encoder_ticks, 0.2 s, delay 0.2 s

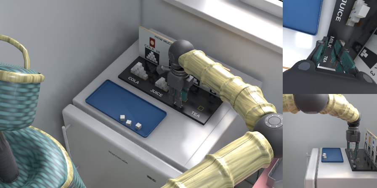R joints 97 26 73 95 95 76 -22, 767 -9 908, 0 -1 -100, 100 -2 0, 24. Torso joints 653. Base. Camera -217 -559 2236, 53 38 -76, 59 -81 0
3156,2349,2881,3128,3131,2915,1798,24,653,0,0,2048

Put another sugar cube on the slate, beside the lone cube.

3167,2364,2877,3296,3103,2906,1963,24,653,0,0,2048
